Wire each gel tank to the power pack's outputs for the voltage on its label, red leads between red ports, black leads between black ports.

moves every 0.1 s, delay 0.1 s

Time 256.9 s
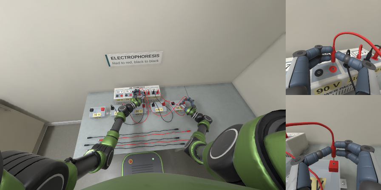C557 R593700369483500598598492517006t500488627i512511631m488512631e570653263 L494691385522500598597507478005t500512629i512490631m488489631e449654257

R499508499503500502500 L499508498503500499500
R500508500 L499509498
R500508500 L499508498
R500506500 L499506499501500500500
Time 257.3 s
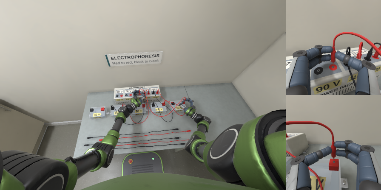C557 R593702369483497598598494517006t500488627i512511631m488512631e572653266 L494693385522497598597506478005t500512629i512490631m488489631e449654259

R499504498 L499504499
R499502498
R499500499t500503499m500498499
Rt500502500m500498500
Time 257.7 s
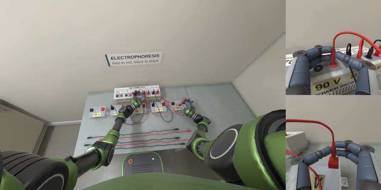C557 R593704369483497598598494517006t500488627i512511631m488512631e574652267 L494695385522496597597507478005t500512629i512490631m488489631e449653260

hold
Rt500502499
Rm500497499
hold
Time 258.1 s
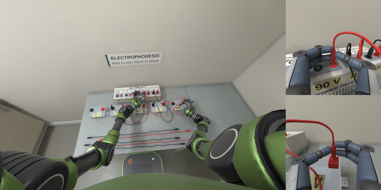C557 R593704369483497598598494517006t500488628i512511631m488512631e574652268 L494695385522496597597507478005t500512629i512490631m488489631e449653260

R499500499t500506497i500495498m500495498 Lt500492495i500507496m500507496
R499502498t500510494i500492496m500492496 L499501498t500487491i500511493m500512493
R500504498t500511493i500491495m500490495 L499504498t500485489i500513492m500514492
R500506498t500512492i500490494m500489494 L499507498
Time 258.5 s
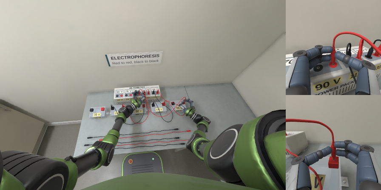C557 R593705369483497598598494517004t500489628i512510631m488511631e574652268 L494695385522496597597507478004t500511628i512491630m488489631e449653260

R500508499t500512491i500489493m500488492 L499508499
R499509499t500513491i500487492m500487492 L499509499t500487492
R499510499 L499510499
R499511499t500512493m500487492 L499512499t500490494i500511494m500511493
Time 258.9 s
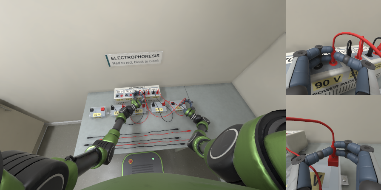C557 R594706370483496598598493517002t500491625i512510631m488511631e576651270 L494696385522496597597507478002t500509626i512490630m488490631e450653262

R499510500t500511493 L499512499t500492496i500509495m500510494
Lt500494498i500507496m500508495
Lt500496499i500506496m500506496
hold
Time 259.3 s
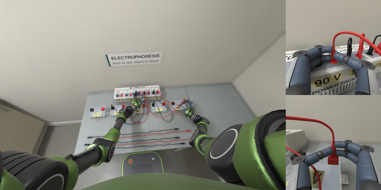C557 R594708371483496598598493517002t500491625i512510631m488511631e579650273 L494698386522495597597507478002t500509626i512490631m488490631e451652265

Lt500494497i500508495m500507495
hold
hold
R499505500 L500504500t500492496i500509495m500508496
R499502500t500509495i500490494m500490494 L500502500
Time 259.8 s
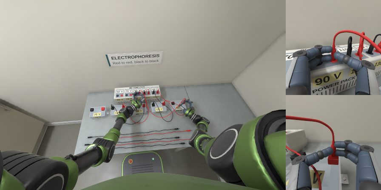C557 R594707371482496598598493517002t500491625i512510631m488510631e578650273 L494698386522496597597507478003t500510627i512490631m488490630e451652265

R499501500t500503498i500496498m500496498 L500501500t500496498i500506496m500505497
Rt500499500i500501500m500501500 Lt500503501i500499498m500498499
Rt500498500i500502500m500502500 Lt500507502i500495499m500494500
Rt500497500i500503500m500503500 Lt500508502i500494499m500493500
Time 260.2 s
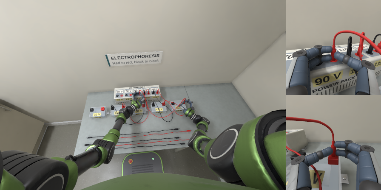C557 R594707370483497598598493517004t500490625i512511631m488512632e577651271 L494698385522497597597507478004t500511627i512489631m488489630e450653263

Rt500496500i500503499m500503499 L500500501t500508503i500494500m500493501
Ri500503500m500503500 Lt500506502i500497500m500495501
Rm500502500
Lm500498500
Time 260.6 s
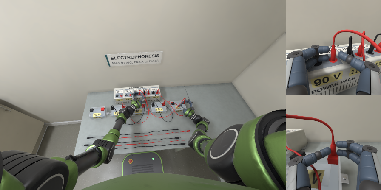C557 R593708369483497598598494517011t500486625i512515631m488515631e576651270 L494699384522497598597507478019t500519630i512483630m488483631e450653262

hold
Rt500500502i500501500m500502500 Lm500499500
Rt500498503 Lt500499500
Rm500501500 Lm500500501
Rt500498502 Lm500501500
Rt500498501 Lt500498499m500501500
R499498497 L498499497
R500497493t500499501 L498498493m500501500
R501495488 L497496488m500501500
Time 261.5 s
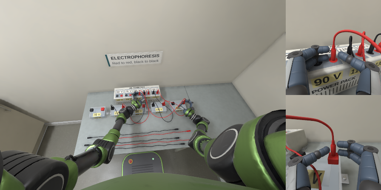C557 R593708369483497598598494517016t500483629i512516631m488517631e576651270 L494699384522497598597507478018t500518629i512483630m488482631e450653262

R502493483 L496493483m500502500
R502493484 L496493484m500501500
R501495489 L497494489
L498497495
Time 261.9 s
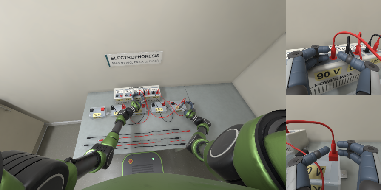C557 R594706365483497598598494517017t500483630i512516631m488517631e573652265 L493697380522497598597507478017t500518629i512483630m488484631e448654256

hold
hold
hold
hold
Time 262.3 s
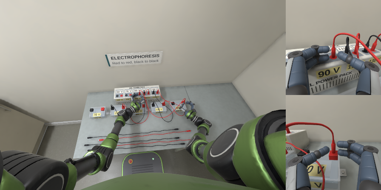C557 R594706364483497598598494517017t500483630i512516631m488517631e573653265 L493697379522497598597507478017t500518629i512483630m488484631e448654255

R499498498
R499493498e501495501 L499494498e500495501
R499485499e501486501 L499486499e500487501
R499477499e501478501 L499477499e500478501
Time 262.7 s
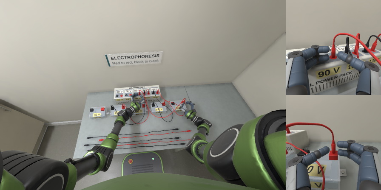C557 R594706364483497598598494517017t500483630i512516631m488517631e573653264 L493697379522497597597507478017t500518629i512483630m488484631e448654255

R499473499e502473502 L499473499e500474501
R499475498e502474502 L499475499e500475502
R499482499e502481502 L499482499e500482502
Re502491502
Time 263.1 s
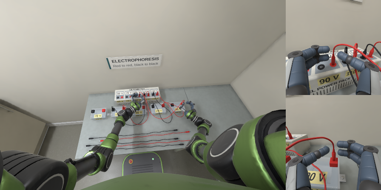C557 R594706364482497598598494517017t500483630i512516631m488517631e573653264 L492696379522497597597507478017t500518629i512483630m488484631e448655254

hold
hold
L500499499
hold
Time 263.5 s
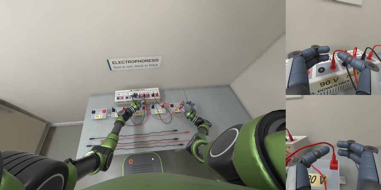C557 R594706364483497598598494517017t500483630i512516631m488517631e573653265 L492697379522497597597507478017t500518629i512483630m488484631e448654255

hold
hold
hold
hold
R501490497t500499500 L499495498m500499500
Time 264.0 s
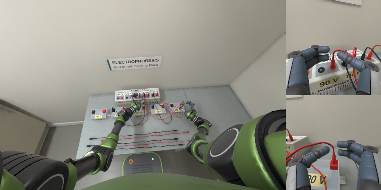C557 R594706364483497598598494517017t500483630i512516631m488517631e573653264 L493697379522497597597507478017t500518629i512483630m488484631e448654255

R502480496 L499489497
R501469493 L498483495
R499464489500499499500 L494480492500501501500
R495472484497496494500 L479482484498503505500
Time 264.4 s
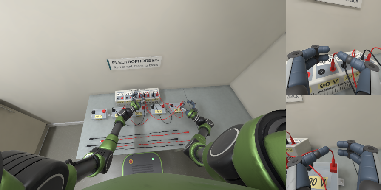C557 R595699363482497598598494517018t500482630i512516631m488517631e570654261 L492693378522497597597507478018t500518629i512483630m488483631e448655252

R492484479494492488500 L463487476496505510500
R490498476491490484500 L452495469494507514500
R490505475490489482500 L449501467493507517500
R490510475489489482500i500501500 L452506467491507518500
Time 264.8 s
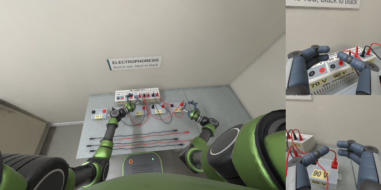C557 R593695356474507596595482526018t500482630i512516631m488517631e564656255 L481690371528504596594517472018t500518629i512483630m488483631e445656242

R490510477489489481500 L454509467490507518500
R490511477489489481500 L456511467489508518500
R489510477490489481500 L457512466489508518500
R489510476489489482500 L458511465489508518500
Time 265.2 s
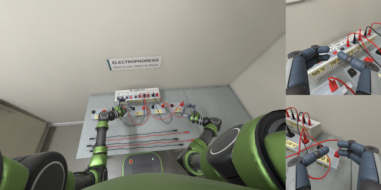C557 R589699348466526590585467541018t500482630i512517631m488517631e560656251 L466693359534522592586532461018t500518629i512483630m488483631e445656233

R488510476489489482500 L458511464489507518500
R489510476489489482500 L458510464489507519500
R489511476489489482500 L458511463488507519500
R489511477489489481500 L459512462488508519500
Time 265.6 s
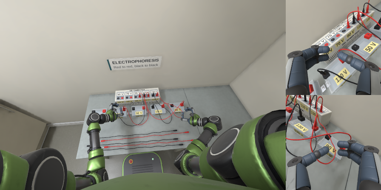C557 R585703340462545581570456556018t500482630i512517631m488517631e556656248 L451697347535540585574544449018t500518629i512483630m488483631e448656229

R488511477489489481500 L459513461487508518500
R488511477490489481500 L459514460487508518500
R488511476490489481500 L459515459487508519500
R488511476490490481500 L460516459487508519500
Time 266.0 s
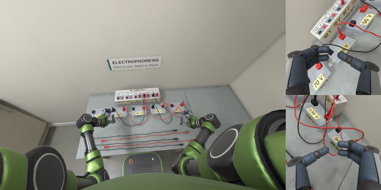C557 R581708332465562570552451570018t500482630i512517631m488517631e552656244 L437703334531560574559549436018t500518629i512483630m488483631e449656228

R488511476489490481500 L460517458487508519500
R488510477489490482500 L460517457487508518500
R489510477489489482500 L460517457487508518500
R489510477489489482500 L461516457487508519500
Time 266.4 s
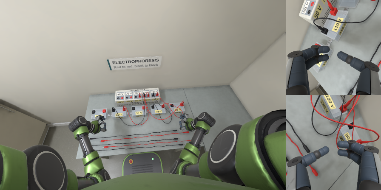C557 R578712324472577557531451581018t500482630i512517631m488517631e548656238 L423709319522576562542550424018t500518629i512483630m488483631e451656227

R489511477489489482500 L461515458487508519500
R489512478489489482500 L461516460486508518500
R489513479489489483500 L461518463484508517500
R489515482489489483500 L462520467483508515500
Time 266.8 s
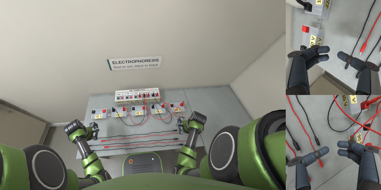C557 R574716317484589543510458590018t500482630i512517631m488517631e547655232 L409714305509587548525544414018t500518629i512483630m488483631e453655226

R490517485488490484500 L463522471482508514500
R492522489488492487500 L471526479481507510500
R495526493489494491500 L480529488481506506500
R498527497490497495500 L491528495483503502500
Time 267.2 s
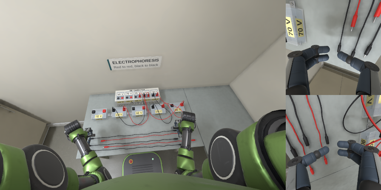C557 R571723312496596529494471595018t500482630i512517631m488517631e550654229 L397722295499596528512528405018t500518629i512483630m488483631e451656230

R500523499492499498500 L497523499487502500500
R500514499 L500514500
R500506499
L501501498499500500500
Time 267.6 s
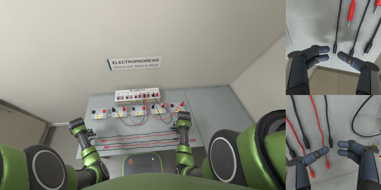C557 R571730311498598521491479597018t500482630i512517631m488517631e552655233 L395730294499599514510514401018t500518629i512483630m488483631e446656236

hold
hold
L500500500
hold
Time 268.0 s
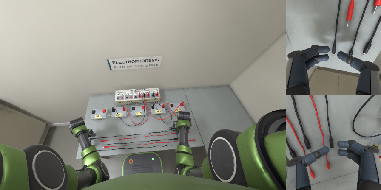C557 R571730311498598521491479597018t500482630i512517631m488517631e552655234 L395730294499599513510513401018t500518629i512483630m488483631e446656236

hold
hold
hold
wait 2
R501501499 L501500499
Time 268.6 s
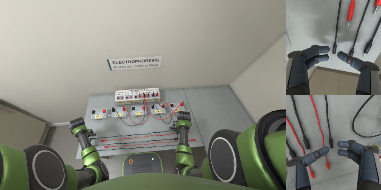C557 R571730311498598521491479597018t500482630i512517631m488517631e552655234 L395730294499599513510513401018t500518629i512483630m488483631e445656236

hold
hold
R501499499
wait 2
R499507499496500500500t500502499i500498499m500498499 Lt500499500i500501500m500501500
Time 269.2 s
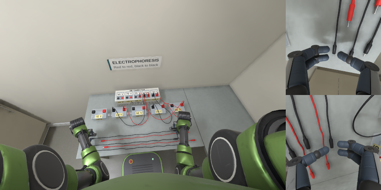C557 R571730311498598521491479597018t500482630i512517631m488517631e552655234 L396730294499599513510513401018t500518629i512483630m488483631e446656236

R499514499492500499500t500504498i500497498m500497498 L500501499t500497498i500502499m500503498
R499517500490500499500t500501499i500499499m500499499 L500509499497500500500t500499500i500501500m500501499
R500516500491500499500t500502499i500498499m500498499 L499518500495500500500t500498499i500502499m500502499
R500513500492500499500t500499501i500501501m500501501 L499523501493500499500t500501501i500499501m500499501
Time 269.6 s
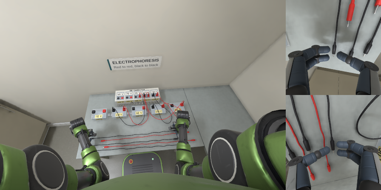C557 R571734311499599514491486599014t500484628i512515630m488515630e553656238 L396731294499599513510513401014t500516628i512484630m488484630e445656237

R500512500493499500500t500501500i500499500m500499500 L499522500493500499500t500499500i500501500m500501500
R499509504t500503499i500498500m500498500 L499519500494500499500t500497498i500502499m500503499
R499507506498500500500t500500501i500500501m500500501 L500517499495500500500t500496498i500503499
R499508505 L500511500t500501501i500500501m500500501
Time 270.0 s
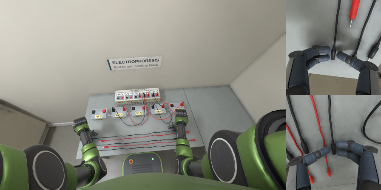C557 R571738311499600506490494599013t500485628i512515630m488514630e554656244 L395739294500600505510505401013t500515628i512485630m488485630e442656242

R500510502 Li500499501
R500508500500500500500m500501500 L501504499t500504504
R500506501t500503502i500495500m500495500 Lt500505504i500502502
Rt500502502 Lt500504503i500503501
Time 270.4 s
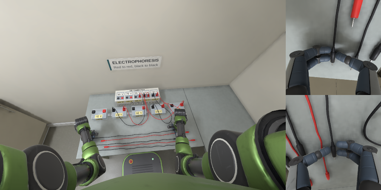C557 R570740313500600505491495599012t500486627i512515631m488515631e555656247 L395741295499600502510502401009t500513626i512487629m488486629e440656245

Rt500502502i500495500m500495500 Li500504501
Rt500498502i500499500m500499500 Li500504501
Rt500500501i500499499m500499499 Li500499501m500499501
Rt500502500i500498498m500497498 Lt500501502i500499500m500501500
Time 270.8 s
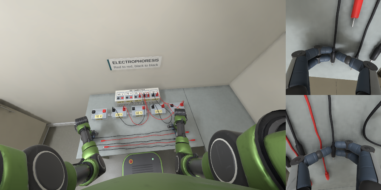C557 R570740313500600505491495599006t500488627i512511631m488511631e555656247 L395740295499600502510502401008t500513627i512489630m488486630e440656245

Ri500497498 Lt500499501i500501500m500502500
Rt500502500 Lt500499500m500503499
L501504499
R500499500502500500500 L501499499t500499501i500502500
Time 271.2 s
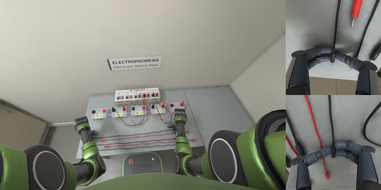C557 R570740313500600505491495599006t500488627i512511630m488511630e555656247 L395740295499600502510502401007t500513626i512489629m488487629e440656245

R500494500504500500500 L501494499502500500500
R500489500506500501500 L501489499503500500500
R501485499506500501500 L500485499t500498500i500503499
R501485497506500501500t500503499i500498500 L500484498503500500500t500497499m500502500
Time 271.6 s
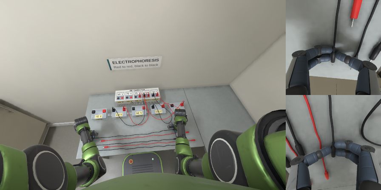C557 R571739312499600508491492599006t500487628i512511630m488511630e555656244 L395739294500600504510504401007t500513628i512490630m488488629e441656242

R501487497505500500500 L500486498503500500500
R500491498504500500500 Lt500498499i500502499m500501500
Rt500504498 L500496499m500502500
hold
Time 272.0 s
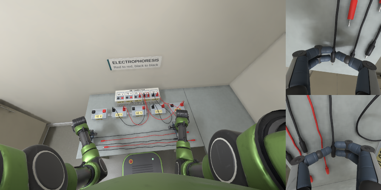C557 R571734312499599514491486599006t500488628i512511631m488511630e553656240 L395734294500600507510507401006t500513628i512490630m488488630e443656240

hold
hold
hold
R500492498502500501500 L501492498504500500500
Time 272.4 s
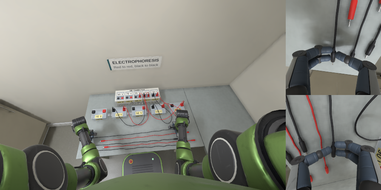C557 R571734312499599515491485598006t500488628i512511631m488511630e553656239 L395734294500600507510507401006t500513628i512490630m488488631e443656240

R500485498505500501500 L502484498508499500500
R501482495507502504500 L511480497513498497500
R501484491509504507500 L520481497516498493500
R501487489509506509500 L529482498519497489500
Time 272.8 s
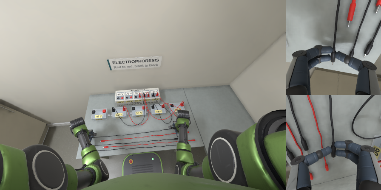C557 R571730312497598519491481598006t500488628i512511631m488511630e553656235 L396730294500599514511514402006t500513628i512490630m488488631e446656236

R500488490510507511500 L533481502520497487500
R500488494510508511500 L535479508520496486500
R499487497509508512500 L535478515520497485500
R499486503509508512500 L535477523519497484500
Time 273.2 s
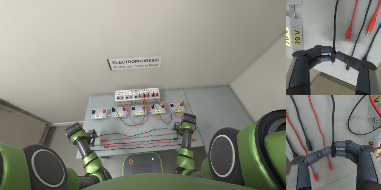C557 R570726310488594530502470595006t500488628i512511631m488511630e548654229 L407724295512593536518534407006t500513628i512490630m488488631e453655228

R498486507508508512500 L535476530518497483500t500497499i500502500m500502499
R499486512508508512500 L534475536516497481500t500497498
R500486515508508513500 L534475540514497480500t500496498m500503499
R501486518508507514500 L534474543513498478500i500503499
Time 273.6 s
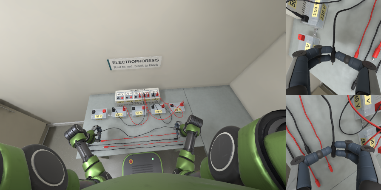C557 R569721312478589541516462591006t500488628i512511631m488511630e545654229 L419716305527579555529548417006t500512628i512490631m488488631e456655225

R500486519509507514500 L533473545512499478500
R500485519509508514500 L532472546512499477500i500504498
R501485520509508515500 L531471546511499477500
R501484521509509515500i500497499m500498500 L531472546510499477500
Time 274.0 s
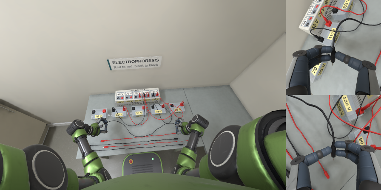C557 R569716318469580552530456585006t500488628i512511631m488511630e545655232 L431706320543562566543550425006t500512627i512490631m488488631e451656229

R502485522509509516500 L530473547510499477500
R502485524510509516500 L530476547509498476500
R502486526510509517500 L530480547509498476500
R502486528510509518500 L531486548508497476500
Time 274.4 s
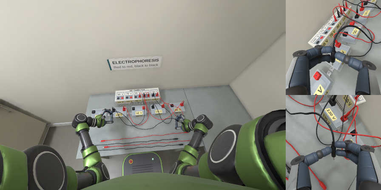C557 R570711326462567563547455576006t500488628i512511631m488512631e547655237 L441697336556540573557545431006t500512627i512490631m488488631e446656236

R502486529510510519500t500504497m500496498 L532492548508495477500
R502487530511510519500 L532497547506493479500
R502488531511511519500 L532501544505491481500
R502488531511512519500 L533501541504489482500
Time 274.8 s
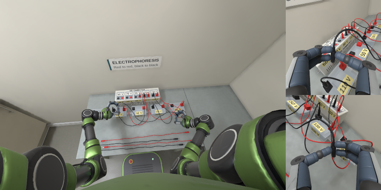C557 R570706336457550575564459565005t500489627i512511631m488512631e550656241 L452692353560518578571533438006t500512627i512490631m488488631e442656244

R501487531511513519500 L534501538503488484500
R500487531511513518500 L534498535502487486500
R499487530510513518500 L534497532500486488500
R499488530510514518500 L534494529499485489500
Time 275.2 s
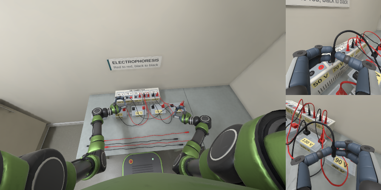C557 R570701348459531586581467550005t500489627i512511631m488512631e553656245 L463692367551504586584520449006t500512627i512490631m488488631e441655250

R498490530510514518500 L535493527498485490500
R497493530511514518500 L537492527498485490500
R497499530511514517500 L538495526498485491500
R498512525509513514500 L535507522497487493500
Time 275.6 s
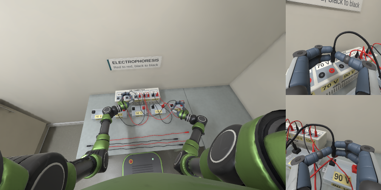C557 R570698359469512594593481533005t500489627i512511631m488512631e555656247 L474690377536499593593508464006t500512627i512490631m488488631e444655251

R499525520507511510500 L529521516497490495500
R499532511504507506500 L518529509498494497500
R499531504 L508529503
R499521499 L502520500
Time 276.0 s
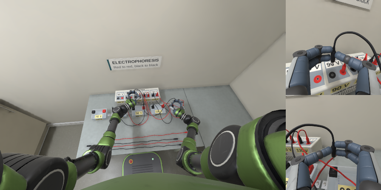C557 R570704367481500598598492518005t500489627i512511631m488512631e559656253 L484694384523500597597501477006t500512627i512490631m488488631e447654257

Rt500503499
Rt500502500i500496498m500495498 L499502499
R499499499 L499500498
hold
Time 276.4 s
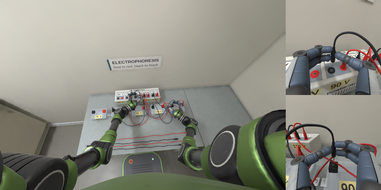C557 R570709367482499598598493518005t500489627i512511631m488512631e561656256 L485700384522500597597500478006t500512627i512490631m488488631e447653261

hold
hold
hold
R499499499 L500499499500499500500
